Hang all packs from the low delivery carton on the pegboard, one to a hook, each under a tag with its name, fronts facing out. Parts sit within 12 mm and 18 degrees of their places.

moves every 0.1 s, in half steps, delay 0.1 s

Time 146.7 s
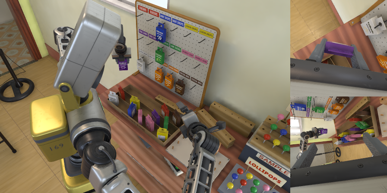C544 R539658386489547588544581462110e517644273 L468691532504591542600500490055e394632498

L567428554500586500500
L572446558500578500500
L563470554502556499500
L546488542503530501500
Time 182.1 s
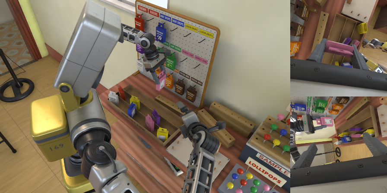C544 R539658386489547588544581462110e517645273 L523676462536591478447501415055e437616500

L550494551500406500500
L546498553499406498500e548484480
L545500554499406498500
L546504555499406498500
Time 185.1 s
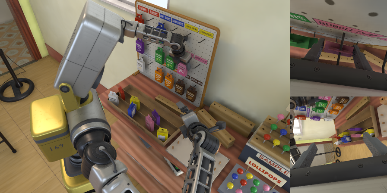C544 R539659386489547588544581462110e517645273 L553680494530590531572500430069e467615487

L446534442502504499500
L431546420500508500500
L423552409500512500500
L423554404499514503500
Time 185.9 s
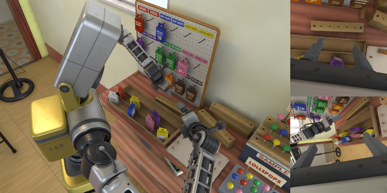C544 R539659386489547588544581462110e517645273 L523702458535590526559500419069e461621493

L428560409498514501500e538534486
L432560413499514503500
L448552432
L467538456500504500500
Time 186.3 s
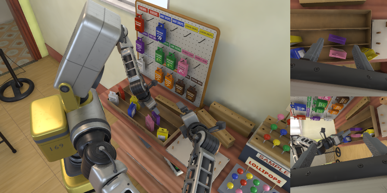C544 R539659386489547588544581462110e517645273 L510712442536591522552500414069e468627490

L483522479
hold
hold
hold
hold
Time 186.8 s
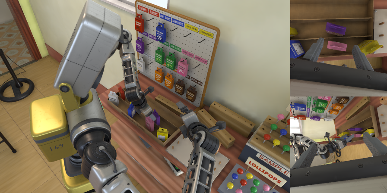C544 R539658386489547588544581462110e517645273 L507716438537590522551500414069e472632487

L501522502500494500500
L501546502500490500500
L500560500498492501500e518538487
L500560500e506546495
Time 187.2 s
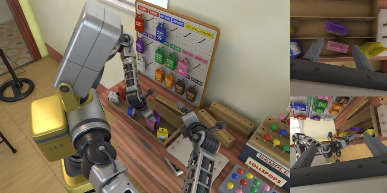C544 R539658386489547588544581462110e517645273 L507724438535591524555500417069e474637486

L500552500e496558500
L498540501e493544504
L501518502e496522500
Le499506498
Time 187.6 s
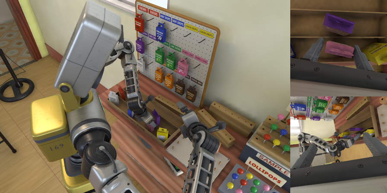C544 R539658386489547588544581462110e517645273 L507733439535591523555500417069e474646486

L500500500
L500500500500500500484
hold
hold
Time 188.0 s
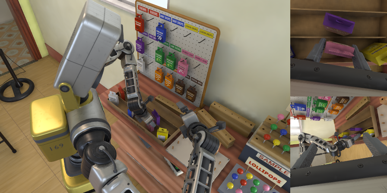C544 R539659386489547588544581462110e517645273 L507733439535591523555500417056e474646486

L500500500500500500495
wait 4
L500476500
L500448500
Re500502500 L503414501e488442513
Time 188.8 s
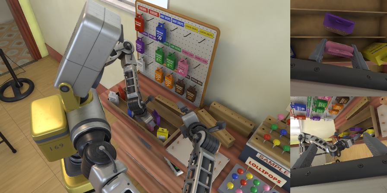C544 R539659386489547588544581462110e517645273 L507729438535591523555500417055e473643487

L509390504e481422516
L530382516e472418516
L554390531e467428514
L576406545500498500500e472442507
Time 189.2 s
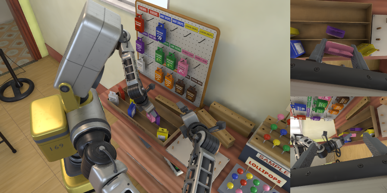C544 R539658386489547588544581462110e517645273 L510710440535591523555500417055e469630490

L590420551500494500500
L598434558500490500500
L602442561502486499500
L604448564502484499500e523486479
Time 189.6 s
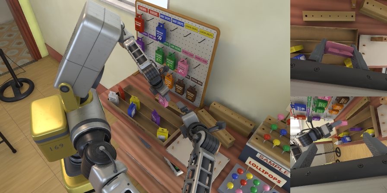C544 R539658386489547588544581462110e517645273 L531690452533591525560500420055e467621489

L605452566502484499500e533490472
L604456569501484497500e538496468
L597462568500484500500e542504463
L576470558500490500500e536508469
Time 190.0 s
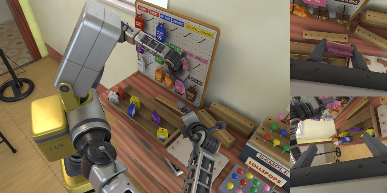C544 R539659386489547588544581462110e517645273 L553680466530591529569500428055e475620482

L550478542e524504477
L524490521501498497500
L508496507
L500500500502500499500
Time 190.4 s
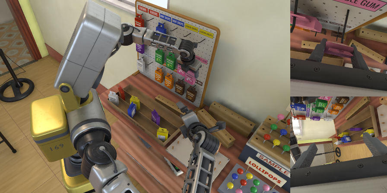C544 R539659386489547588544581462110e517645273 L562676473529591530572500430055e478620479

hold
hold
L509504509
L519508520
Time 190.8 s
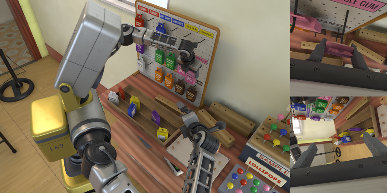C544 R539658386489547588544581462110e517645273 L562676473530591530571500430055e478620479

L523512524
L523512524502500499500
L522512522
L521510521501500497500
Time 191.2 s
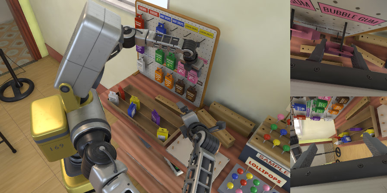C544 R539659386489547588544581462110e517645273 L567679478530590531571500430055e481624477

L513506512
L504502504
hold
hold
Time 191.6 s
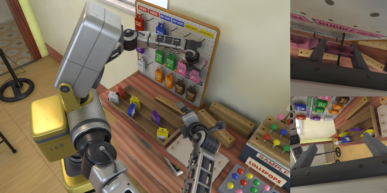C544 R539658386489547588544581462110e517645273 L570680481530590531572500430055e482625476

L500500500500500500511
hold
hold
hold
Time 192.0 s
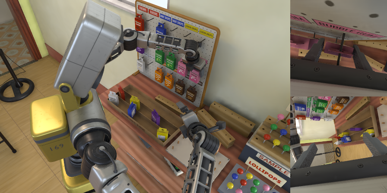C544 R539658386489547588544581462110e517645273 L570680481530590531571500430066e482625476

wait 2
L483508484
L466520463500504500500
L452530444501524502500e466492535
L445536431501548502500e456492542
